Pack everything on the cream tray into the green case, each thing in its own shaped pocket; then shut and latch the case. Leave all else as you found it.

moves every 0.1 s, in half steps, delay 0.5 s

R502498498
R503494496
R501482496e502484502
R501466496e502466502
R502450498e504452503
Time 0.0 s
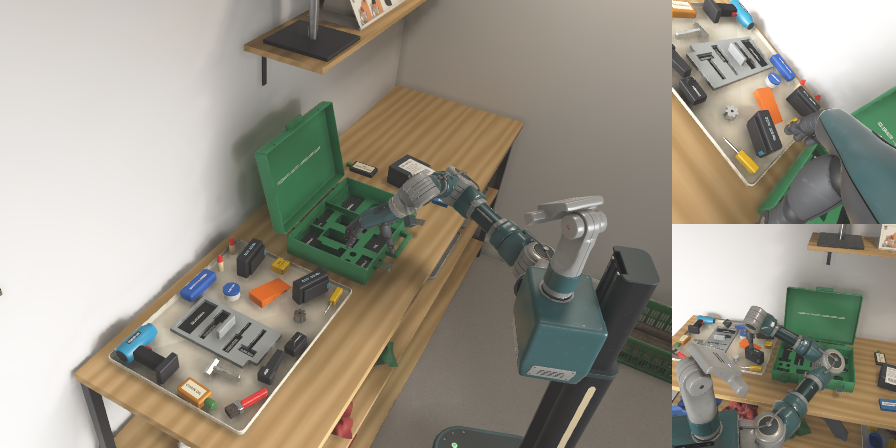C539 R545766553500600500401500514096t515488623i521606624m504606625r487607622l472604602e608754613

R502442498e502450500
R502444498e500454500
R501452496e500456500
R501452496e500456500
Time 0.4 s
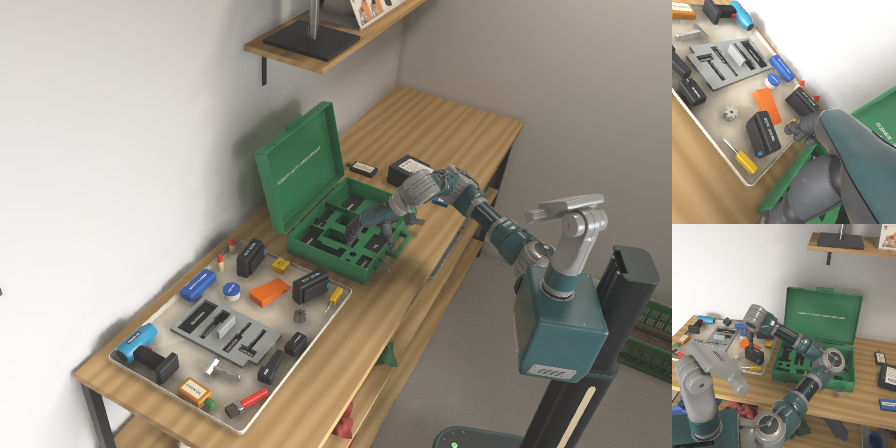C539 R545763553501600500401501514096t515488623i521606624m504606625r487607622l472604602e608753613

R503456496e502458502
R502464498e505462505
R502480498e507472506
Re504492503
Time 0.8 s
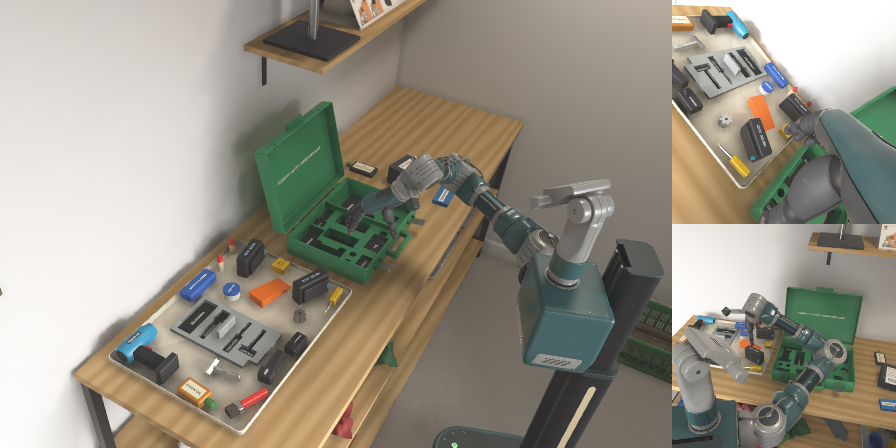C539 R545752553501600500401501514096t515488623i521606624m504606625r487607622l472604602e608742613

hold
hold
hold
hold
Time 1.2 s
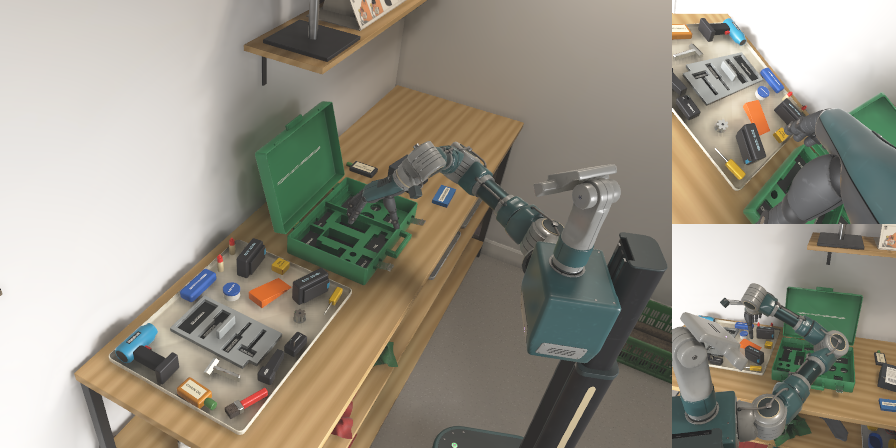C539 R545744553501600500401501514096t515488623i521606624m504606625r487607622l472604602e608733613

hold
Ri501500500r500489501l500498501
Ri502500500m501500500r500458494l502476507
Ri502500500m502500500r502437467l506446496
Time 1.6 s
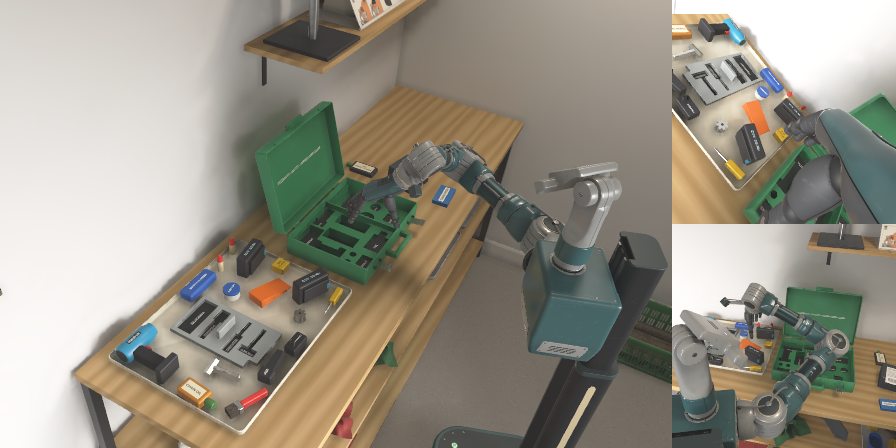C539 R545744553501600500401501514096t515488623i521606624m504606625r487607622l472604602e608732613

Rm502500500r503450448l507439468
Rl505462455
Rl501489465
Rl500500486
Rr500501495l501500495
R499500496l501501497
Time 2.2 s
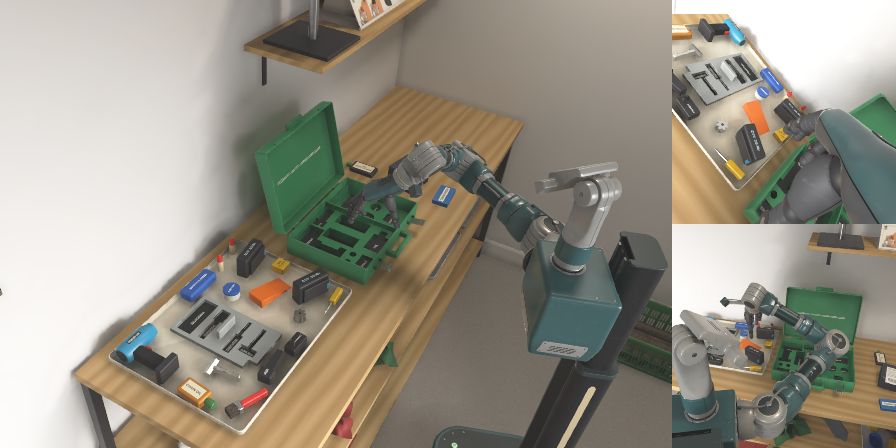C539 R545744553501600500401501514096t515488623i523605624m505606625r488562613l474576609e608732613

R488506487498502498500r500500498l501500499
R471518472495504495500r500500499l500501499e477496483
R451532451493508493500e461490470
R434546435492512490500e446490454
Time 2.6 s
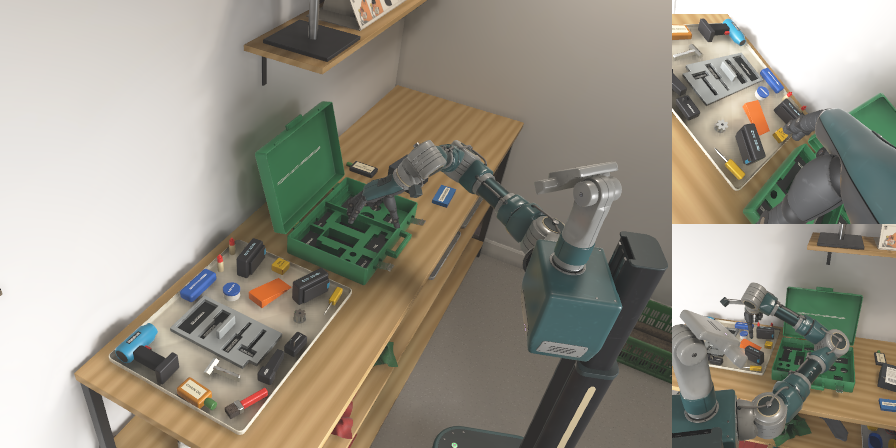C539 R545744553501600500401501514096t515488623i523606624m506606625r490539571l478538563e608732613

R420562422492516490500e436494442
R413574417494520491500e433488429
R413584415497524493500e431484417
R414588419502526498500e435486409
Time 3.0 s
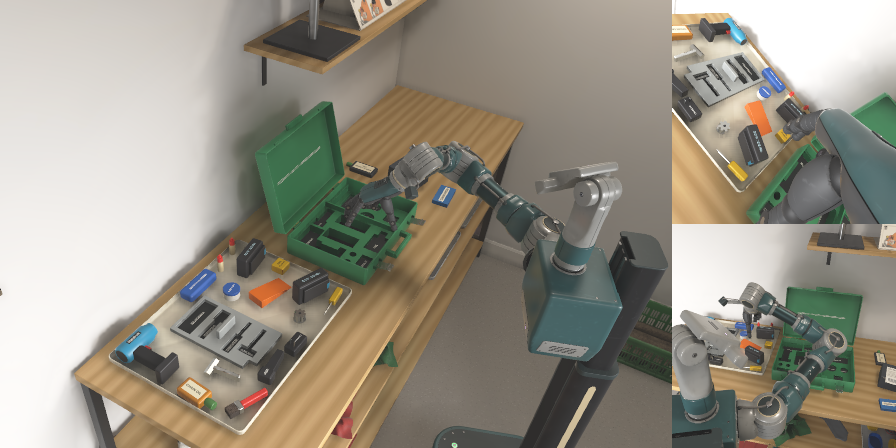C539 R542745550503600498401503515096t515488623i523606624m506606625r490540567l479538561e606732611

R419586426505526503500e442490406
R427578438509524508500e449494408
R437564450510520510500e460492414
R446550462510516512500e471492425
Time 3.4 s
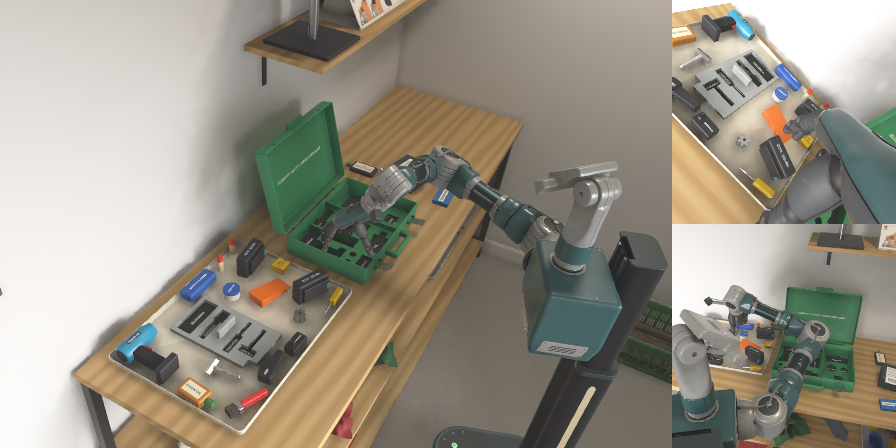C539 R527758536510599493404511525096t515488623i523606624m506606625r490540566l479539560e593729599

R459534473507514514500e479494441
R473520482506510511500e486500458
R488508489e494500478
R497502495
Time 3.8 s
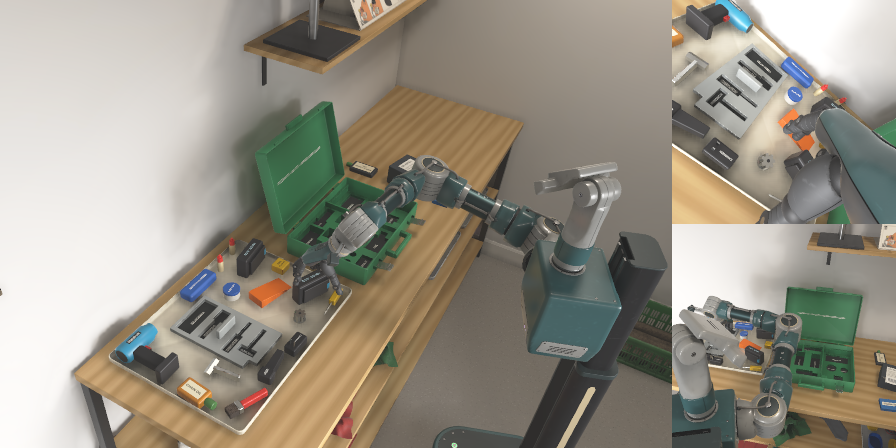C539 R510775521509599494410510542096t515488623i523606624m506606625r490540566l479539560e580727579

hold
hold
hold
hold
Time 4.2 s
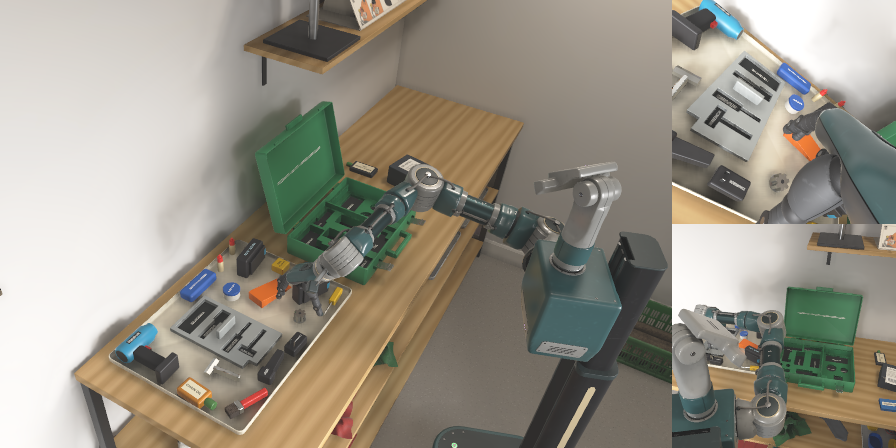C539 R500784515501600500414501551096t515488623i523606624m506606625r490540566l479539560e576725567

R503500495
hold
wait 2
R502516498t500505501i500492501m500495500
R504538499t500510501i500486501m500489500
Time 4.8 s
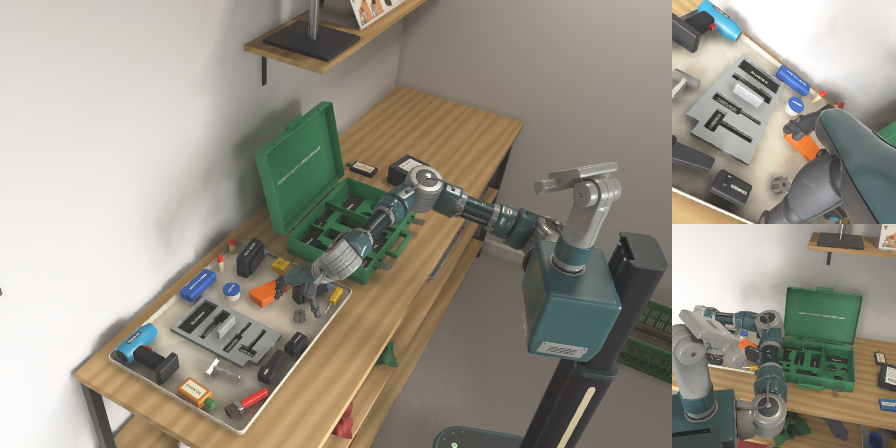C539 R499784515500600500414500552096t515488623i523606624m506606625r490540566l479539560e575725566

R504570499t500511501i501486501m500488500
R505588497t500513500i501489500m500488500e491542494
R505580497t500512500i500489500m500488500
R505552497t500512500i500490500m500488500
R502524498t500506500i500496500m500495500
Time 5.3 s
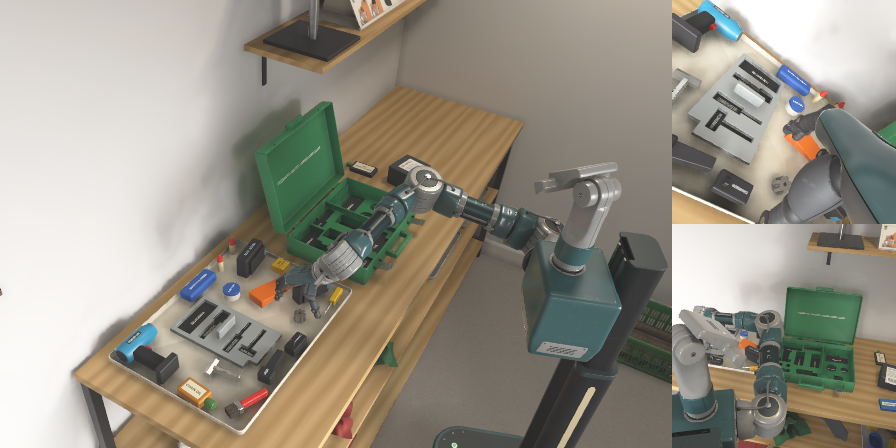C539 R500785515500600500414500551096t515489623i523603625m506605625r490540566l479539560e575726566

Rt500504500i500497500m500495500
Rm500499500
R502498498t500511499i499493499m500494499r500500498l500500498
R502500498t500501500i500499500m500499500r500500499l500500499
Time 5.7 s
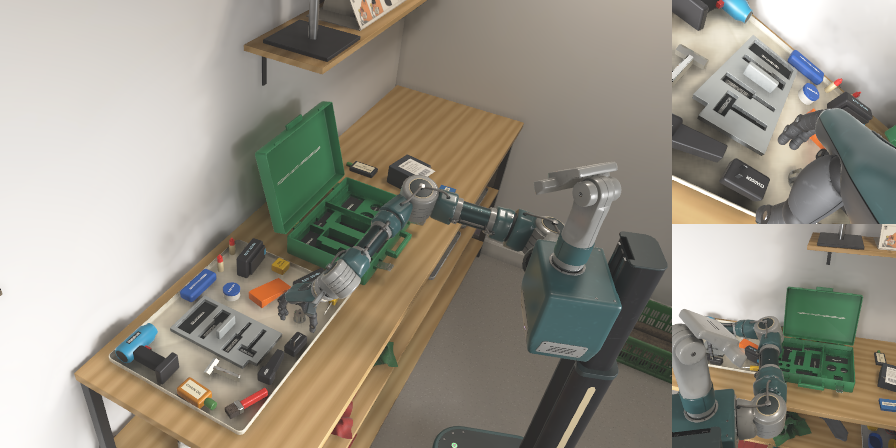C539 R500801514501600500414501551067t515505624i524586626m506589625r490540566l479539560e574733565

R502508498502500502500t500509499i500496499m500494499r500500499l500500499
R502518498t500497500i500503500m500501500r500500501l500500501
R502532498i500503500
R502542500
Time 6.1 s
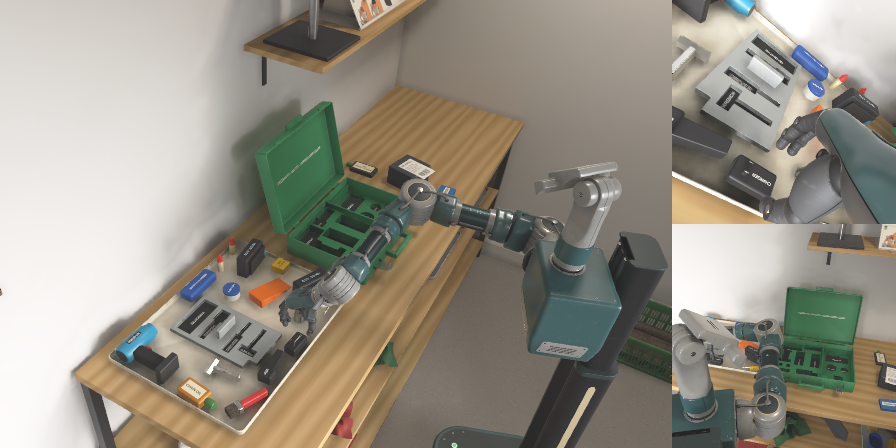C539 R500804514500600500414500551054t515512624i524580626m506582625r490540566l479539560e574735565

R502544500
R502538500t500503500i500497500m500498500
R502528498t500505500i500495500m500496500e495512495
R502518498m500496500
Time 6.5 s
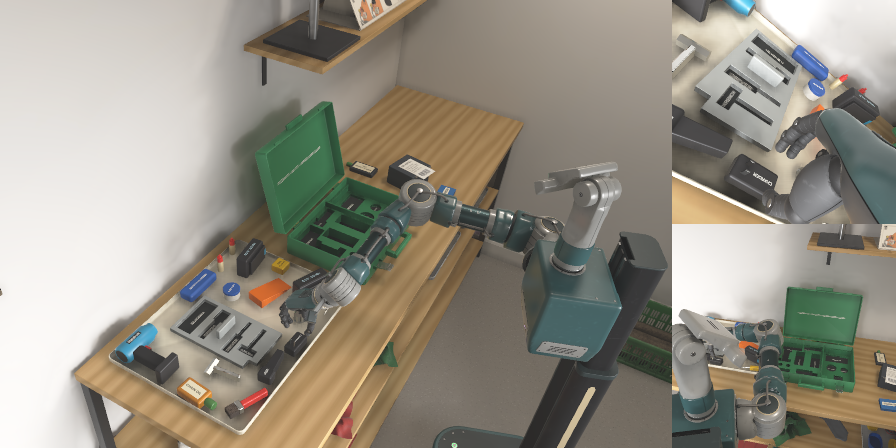C539 R500806515499600500414499551043t515519624i523576625m506577625r490540565l479539559e573736565

Rt500504500i500495500m500496500
Rt500503500i500496500m500496500
Rt500503500i500496500m500496500
Rt500503500i500496500m500496500
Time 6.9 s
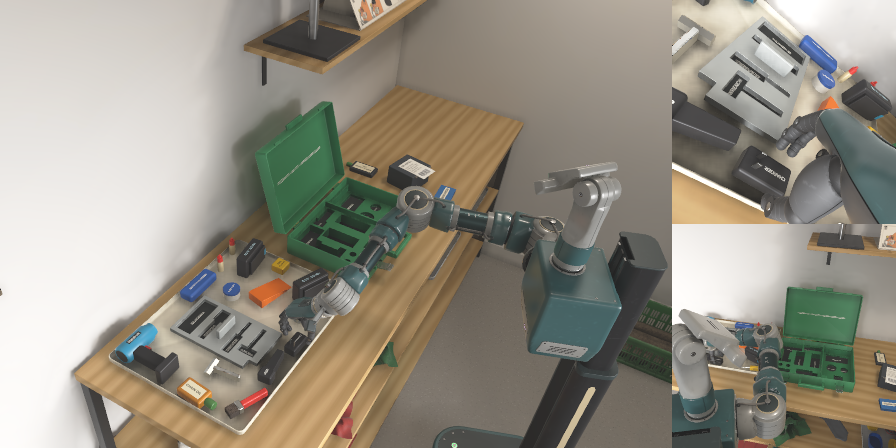C539 R500814515500600500414499551049t515515624i523579625m506579625r490540566l479539560e573741565

Rt500503500i500496500m500496500
Rt500503500i500496500m500496500
Rt500499500i500501500m500496500
Rt500504500i500498500m500499500
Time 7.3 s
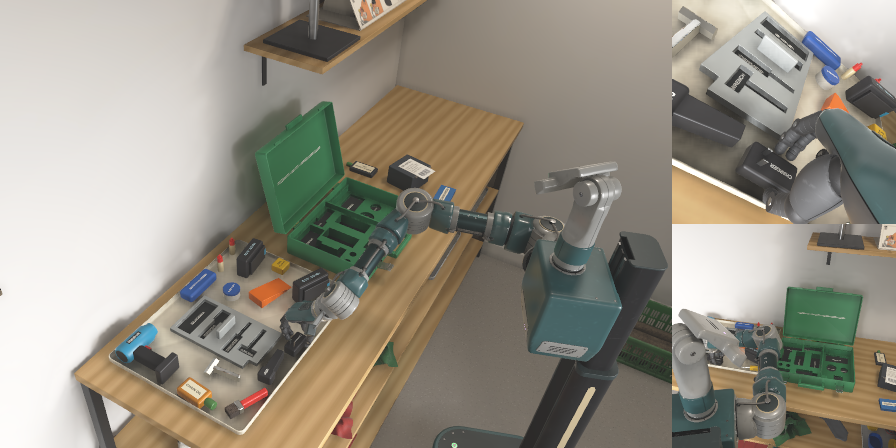C539 R501817515499600500414499551038t515520624i523572625m506574625r490540566l479539560e573742564

Rt501516497i499493498m500495498r500500498l500501498
R502492498t502526492i499487496m500490496r500500497l501500497
R502478498t502528491i498486496m500488495l501500497
R502448500t502528491i498485496m500486495r500500497l501501497
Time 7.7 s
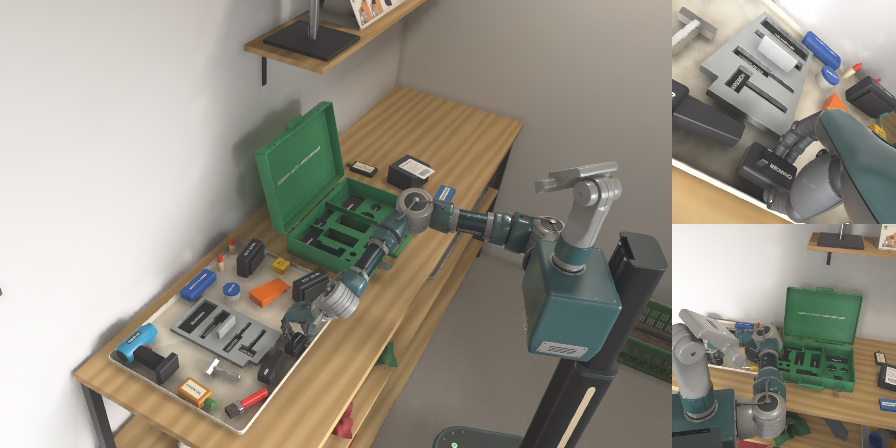C539 R501817515499600500414499551032t515522624i524569625m506569625r490540566l479539560e573742564

R507422507500500500500r500500497l501500498
R519412528496498497500t503527491r500500497l500500498e516452542
R534418554495498495500r500500497l500500498e529450567
R546428583493498493500e543458590
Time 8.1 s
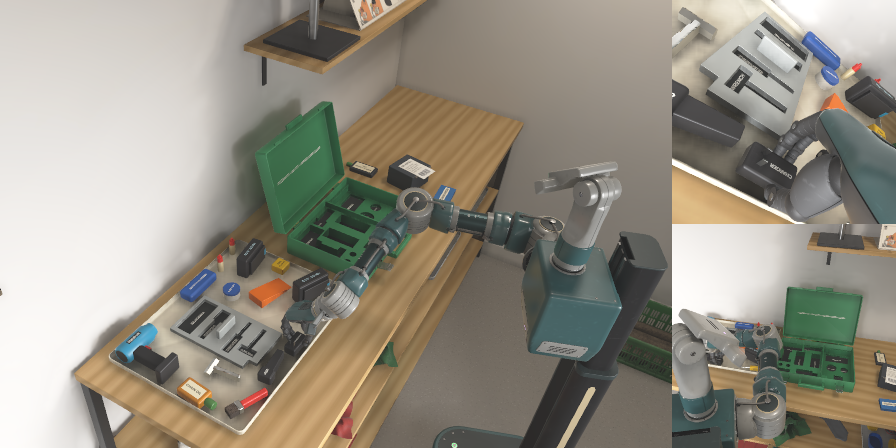C539 R501816515500600500414499551028t515525624i524568625m506568625r490540564l479539557e573742564

R557442601494498491500m499487495r500501497l500501498e556468603
R563456613492498488500e568478608
R565470613490498488500e576492605
R566482616490498488500r499501499l500501499e585498601
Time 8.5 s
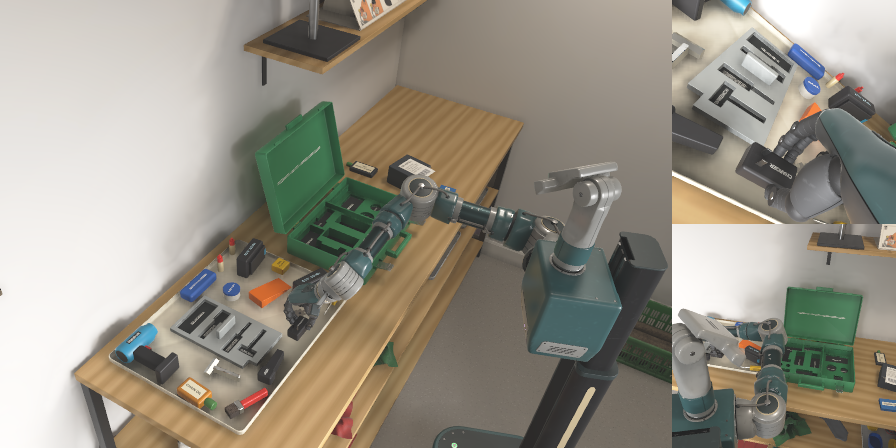C539 R503801519501600499414501551028t515525624i523568625m507568625r490540560l479540554e575734569

R567494620492498488500
R567502620492498488500
R567504620492498488500r500501499
R568510618492498488500
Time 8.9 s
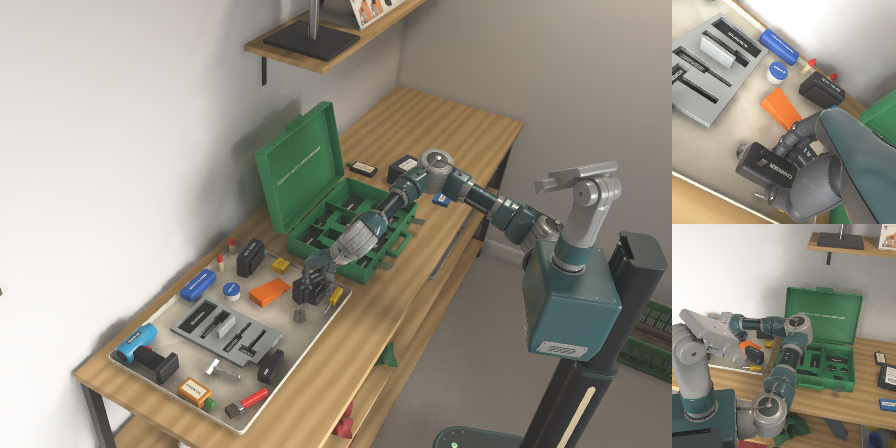C539 R514790540507600494414509550028t515525624i523568625m507568625r491541557l479541552e586727590

R568516616492498488500e599520555
R561524609492498488500
R553526592494498491500
R536526563495500493500
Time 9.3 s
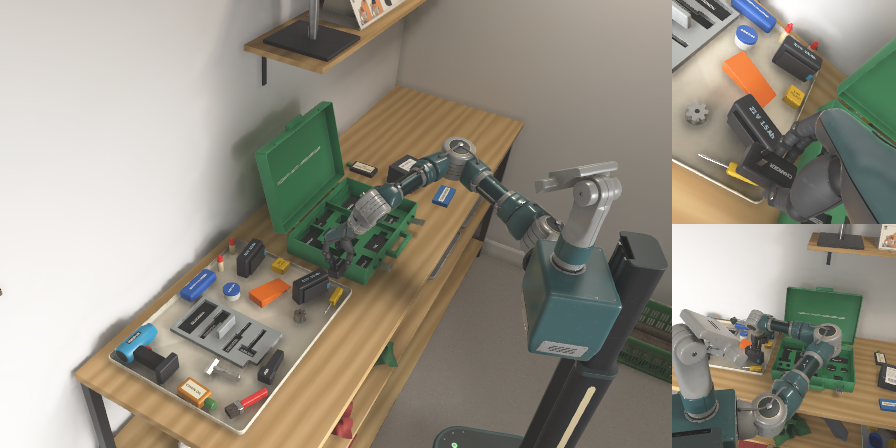C539 R528789565515598488414519547028t515525624i523568625m507568625r490542557l478541551e605728610

R520518533499500496500
R508508512500500498500
hold
hold
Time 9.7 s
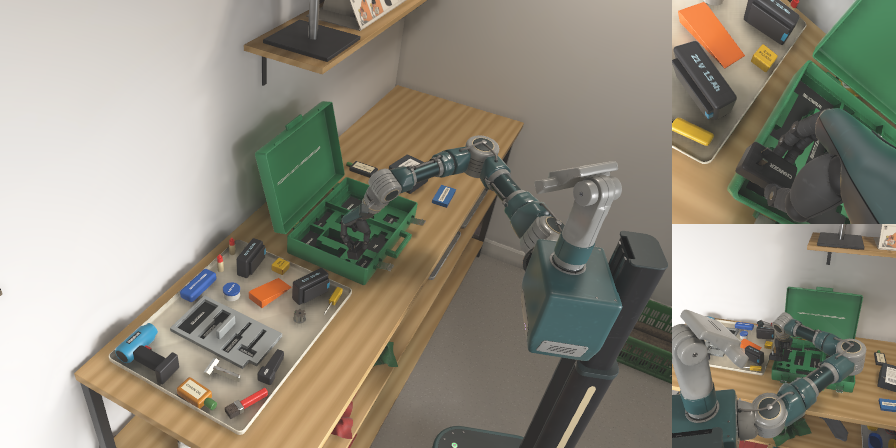C539 R541793588523596482415528545028t515525624i523568625m507568625r490542556l478542551e625733622

hold
R503502496
R503506495
R503516495500500498500
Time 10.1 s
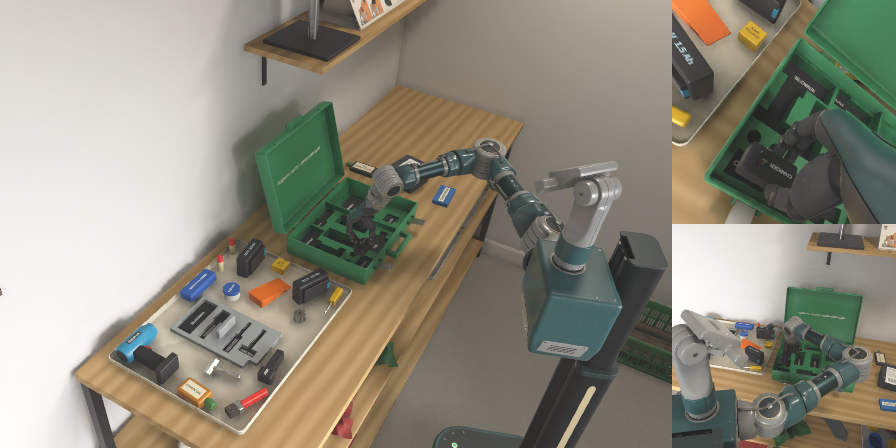C539 R545796595525595481416532544028t515525624i523568625m507568625r490542556l478542551e632736624

R503526495
R503536495
R503538495
R503532496
R502524498500502500500
R500514498
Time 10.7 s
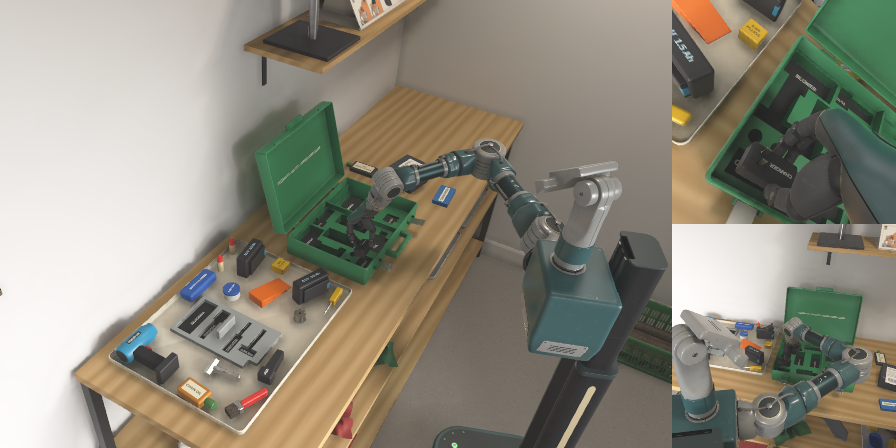C539 R546798595526595481416532544028t515525624i523568625m507568625r490542556l478542551e632736624

R500508498t502521494i499489497m499490497
Rt501507498i500496499m500497499
Rt500499500i500501500m500501500
Rt500499500i500501500
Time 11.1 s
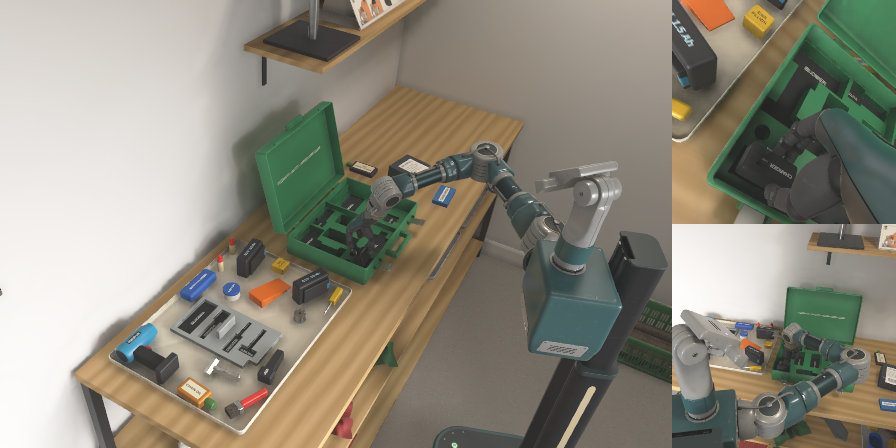C539 R546806594526595481416532544028t515525624i523568625m507568625r490542556l478542551e631738624

Rt500499500i500502500m500502500
Rt500498500i500502500m500502500
Rt500495500i500505500m500505500r500499501l500499501
Rt500496500r500497503l500499504
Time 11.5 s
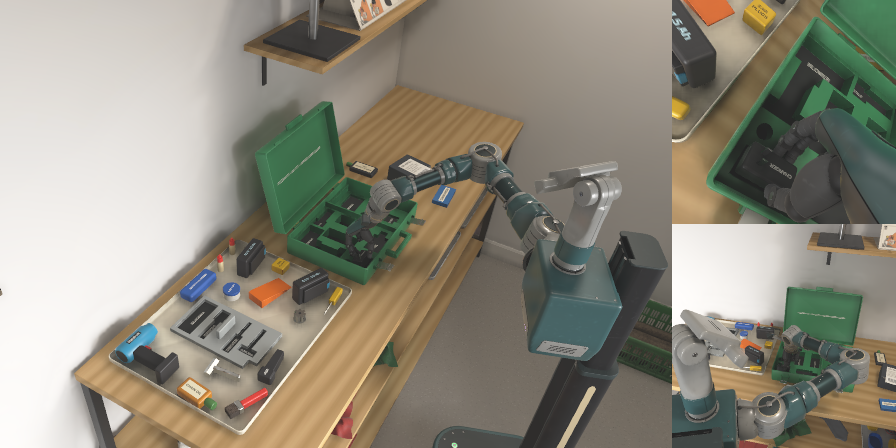C539 R546808594526594480417533545029t515524624i524568625m506568625r490542556l478542551e630739624

Rt500498500r500499506l500499503
Rr500499505l501499506
hold
Rr500500502l501499504
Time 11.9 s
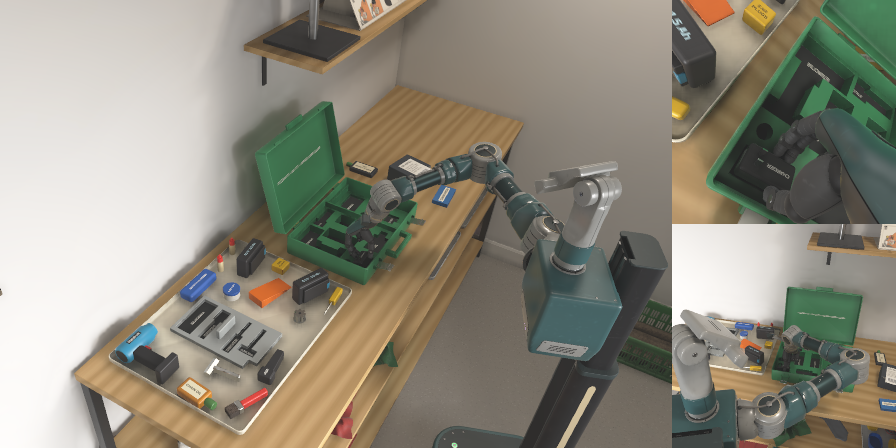C539 R546808594526594480417532545034t515522624i524571625m506571625r490542556l478542551e630739624

Rr500500502
Rr500500502
Rr500500502
hold
